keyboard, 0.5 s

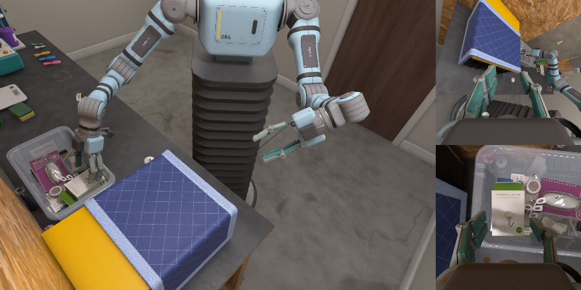R -393 758 569, -23 93 -29, -79 0 62, 84. L 157 526 497, -83 55 -9, -52 -72 46, 48. Camera 902, 5 73 68, 100 -6 0

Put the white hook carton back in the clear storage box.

R> d20 r79 w20
